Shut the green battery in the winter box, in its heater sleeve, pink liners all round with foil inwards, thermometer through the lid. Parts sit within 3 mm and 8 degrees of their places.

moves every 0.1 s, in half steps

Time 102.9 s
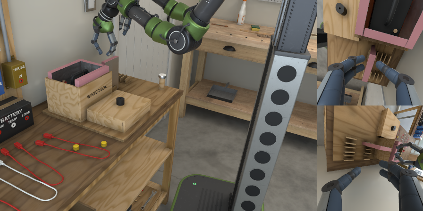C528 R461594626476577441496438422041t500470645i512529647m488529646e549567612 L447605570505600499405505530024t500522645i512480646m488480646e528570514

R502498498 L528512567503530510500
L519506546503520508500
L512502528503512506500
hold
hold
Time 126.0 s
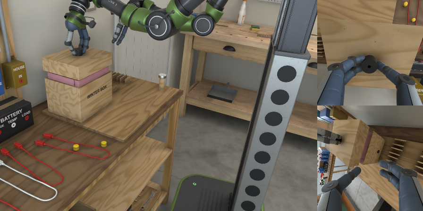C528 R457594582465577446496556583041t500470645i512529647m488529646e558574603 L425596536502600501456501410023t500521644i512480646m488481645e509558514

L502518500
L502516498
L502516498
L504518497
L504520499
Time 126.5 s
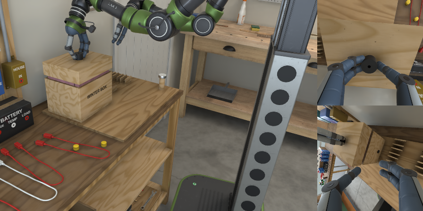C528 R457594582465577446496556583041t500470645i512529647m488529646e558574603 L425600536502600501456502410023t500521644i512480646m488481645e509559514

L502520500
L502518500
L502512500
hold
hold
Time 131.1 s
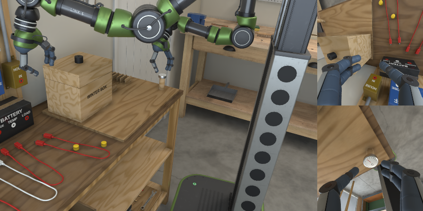C528 R512632596513597482582499557051t500465645i512533647m488533646e602582590 L409594483513591540449541425041t500530645i512471646m488472646e496551481

R504544501500502500500
R504540499
R502528500
R502516500
R502508502
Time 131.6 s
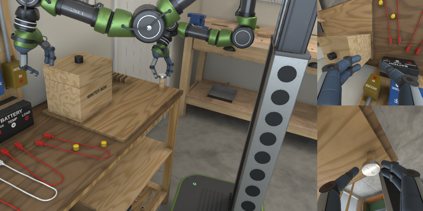C528 R513639596513597482583499556051t500465645i512533647m488533646e602582590 L409594483513591540449541425041t500530645i512471646m488472646e496551481

hold
hold
hold
Rt500504500i500495500m500496500
Rt500505500m500495500
Rt500505500i500495500
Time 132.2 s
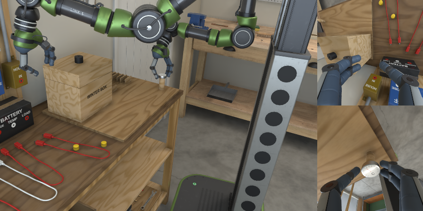C528 R513639597513597482583499556044t500469645i512530647m488530646e602581590 L409594483513591540449541425041t500530645i512471646m488472646e496551481

Rt500505500i500494500m500495500
Rt500505500i500494500m500495500
Rt500505500i500494500m500495500
Rt500499500i500499499m500495500
Rt500506498i500494498m500496499
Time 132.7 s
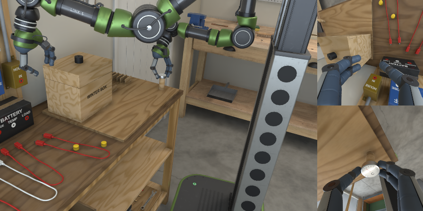C528 R513639597513597482583499556037t500472646i512526647m488525647e602581590 L409594483513591540449541425041t500530645i512471646m488472646e496551481

Rt500519493i500485495m500488496
Rt500530487i500477492m500479492
R502498500t500531486i500475491m500477492
R502494500i500474490m500477491
R502488500m500476491
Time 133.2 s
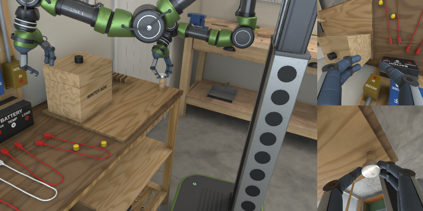C528 R513639597513597482583499556032t500476644i512525646m488525646e602581590 L409594483513591540449541425041t500530645i512471646m488472646e496551481

R502474500
R502456500t500529488
R502438500
R502424500
R502426500
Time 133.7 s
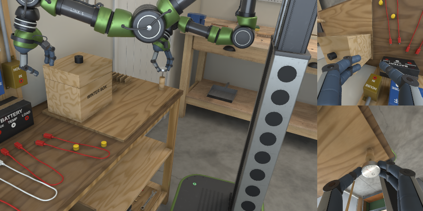C528 R513629597513597482583499556032t500476644i512525646m488525646e603581590 L409594483513591540449541425041t500530645i512471646m488472646e496551481

R500436500
R493454497498498500500
R482466491498494500500
R456470474500488500500
R431466458500482500500
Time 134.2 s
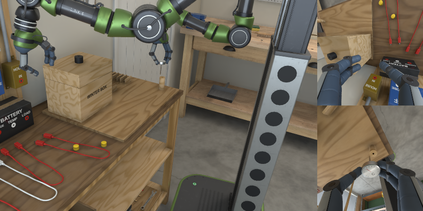C528 R509620594514597482581500559032t500475644i512525646m488525646e599582592 L409593483513591540449541425041t500530645i512471646m488472646e496551481

R404454438500478500500
R387444422500474500500
R380436413500476500500
R377430409502478500500
R377426411502484500500 L504498499
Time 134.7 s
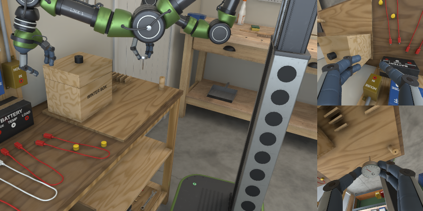C528 R486609579517597486570498571032t500475644i512525646m488525646e575580594 L409594483513591540449541425041t500530645i512471646m488472646e496551481

R378422413502490500500
R377418420
R375414424500500500500
R376410430500504502500
R376408430501508504500
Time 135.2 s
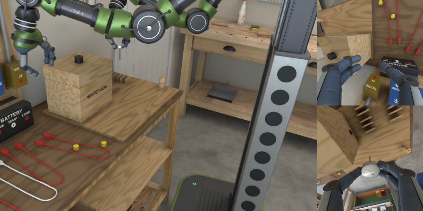C528 R460593563518597487568497573032t500475644i512525646m488525646e547568590 L409594483513591540449541425041t500530645i512471646m488472646e496551481

R377416424501512504500
R378428415500516502500
R379442407500520502500
R380456405500522502500
R394474413500522502500
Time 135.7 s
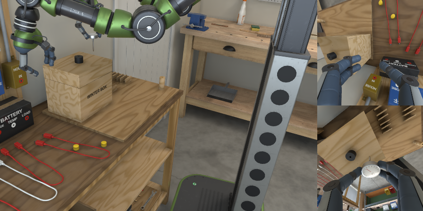C528 R435581545517598486576496564032t500475644i512525646m488525646e525549581 L409594483513591540449541425041t500530645i512471646m488472646e496552481

R414488424500520502500
R446500448500516502500
R471504470
R490506487500506502500
hold
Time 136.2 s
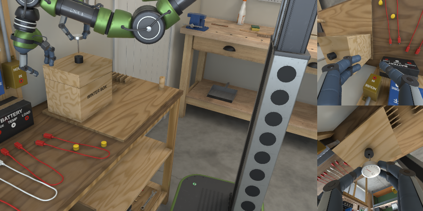C528 R425581536515598485582496558032t500476644i512525646m488525646e516535574 L409594483513591540449541425041t500530645i512471646m488472646e496552481

R502500502500502502500
hold
R504498501t500528488m500475490
hold
hold
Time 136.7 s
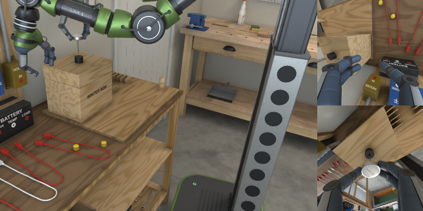C528 R425581536514598485582497557032t500475644i512525646m488524646e516535574 L409594483513591540449541425041t500530645i512471646m488472646e496552481

R504500501
R505502503498500500500
R503506504
R503508504496500499500
R502508502
R504506501
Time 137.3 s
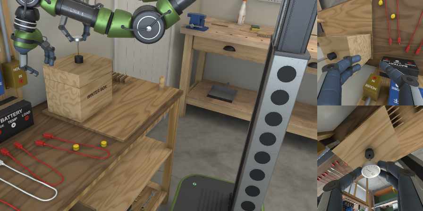C528 R425582536515597483582497557032t500475644i512525646m488524646e516535575 L409594483513591540449541425041t500530645i512471646m488472646e496552481

R504508501
R506512501
R504514501
R504514501
hold
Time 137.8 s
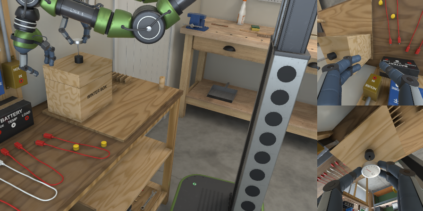C528 R425585536515597483582497557032t500475644i512525646m488524646e516536575 L409594483513591540449541425041t500530645i512471646m488472646e496552481

R504504501
hold
hold
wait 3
R505498503
R507496503
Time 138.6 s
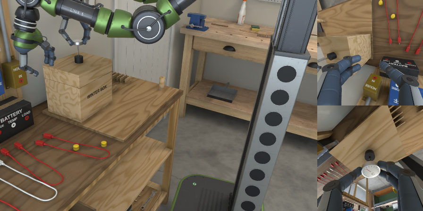C528 R425586536515597483582497557032t500475644i512525646m488524646e516536575 L409594483513591540449541425041t500530645i512471646m488472646e496552481

hold
Rt500527489
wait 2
R505500503
R505506503
R505518503
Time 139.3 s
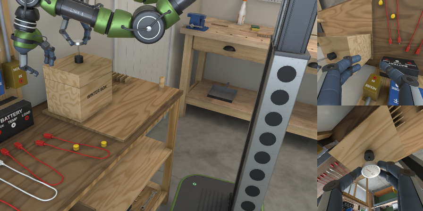C528 R425586536515597483582497557032t500475644i512525646m488524646e517536575 L409594483513591540449541425041t500530645i512471646m488472646e496552481

R504532501
R504542501
R504548501
R504542501
R504534501
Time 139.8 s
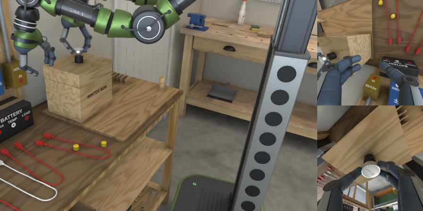C528 R425595536515597483582497557032t500475644i512525646m488524646e517536575 L409594483513591540449541425041t500530645i512471646m488472646e496552481

R504524501
R504518501
R504512501
R504508501
hold
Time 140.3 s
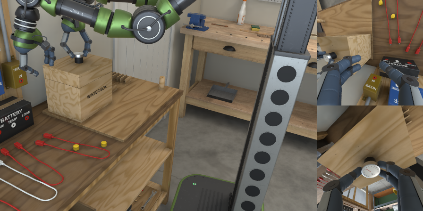C528 R425599536515597483582497557032t500475644i512525646m488524646e516536575 L409594483513591540449541425041t500530645i512471646m488472646e496552481

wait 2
Rt500521493i500480494m500481493
Rt500507498i500493498m500493498
Rt500499500i500501500m500501500
Rt500498500i500502500m500502500
Rt500498500i500503500m500503500
Rt500497500i500504500m500504500
Rt500487500i500513500m500512500
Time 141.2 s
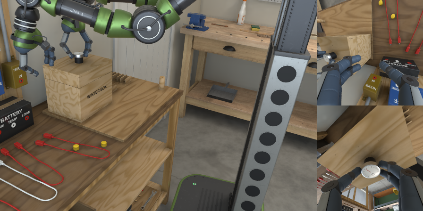C528 R425599536515597483582497557040t500471644i512528646m488528646e516536575 L409594483513591540449541425041t500530645i512471646m488472646e496552481

Rt500485501i500515500m500515500
hold
Ri500506500m500506500
hold
Rt500499500
hold
R505492503
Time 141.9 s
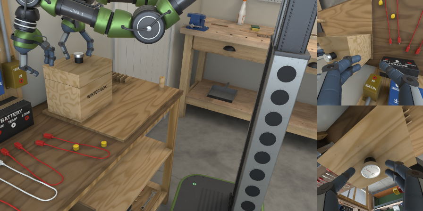C528 R425599536515597483582497557069t500457645i512543647m488542646e516536575 L409594483513591540449541425041t500530645i512471646m488472646e496552481

R505482503
R507464503
R506450501
R509444503
R515450504
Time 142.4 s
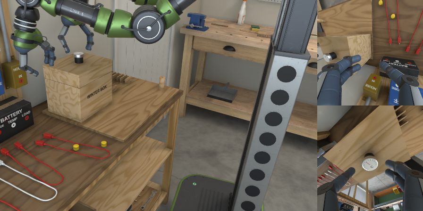C528 R426591536515597483582497557069t500456645i512543647m488542646e517537575 L409594483513591540449541425041t500530645i512471646m488472646e496552481

R536464509
R559480515
R586492521
R605496527
R609498526
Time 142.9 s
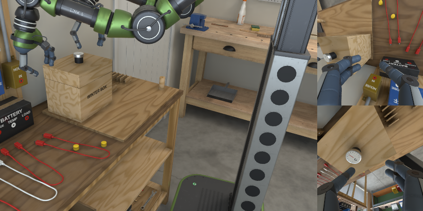C528 R439588540514597483582498557069t500456645i512543647m488542646e527550577 L409594483513591540449541425041t500530645i512471646m488472646e496552481

R601498523
R573498517
R546498511
R523498507
hold
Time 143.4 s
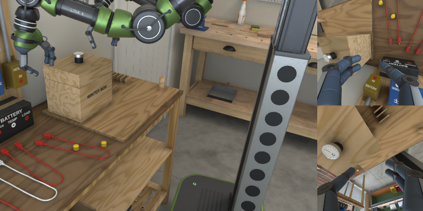C528 R450588542515597483582498557069t500456645i512543647m488542646e537561580 L409594483513591540449541425041t500530645i512471646m488472646e496551481

hold
hold
hold
hold
hold
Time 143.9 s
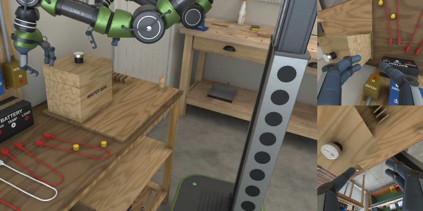C528 R451588542515597483582497557069t500456645i512543647m488542646e537561580 L409594483513591540449541425041t500530645i512471646m488472646e496551481

hold
hold
hold
hold
hold
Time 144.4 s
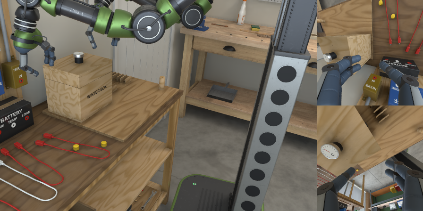C528 R450588542515597483582497557069t500456645i512543647m488542646e537561580 L409594483513591540449541425041t500530645i512471646m488472646e496551481

done
